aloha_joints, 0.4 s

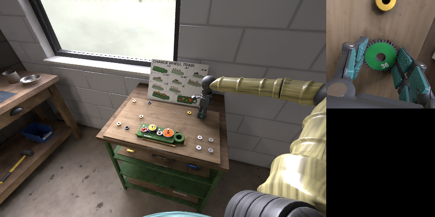R joints 123 81 41 101 92 73 -20, 624 -623 29, 0 0 -100, 62 -78 0, 55. Torso joints 677. Base. Head -29 40. Camera 125 -45 675, 67 -38 -64, -49 -87 0
[2.146, 1.409, 0.720, 1.770, 1.604, 1.275, -0.355, 0.49, 0.677, 0.000, 0.000, 0.000, -0.513, 0.695]

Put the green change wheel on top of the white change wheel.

[2.191, 1.422, 0.737, 1.783, 1.612, 1.338, -0.354, 0.40, 0.677, 0.000, 0.000, 0.000, -0.512, 0.694]
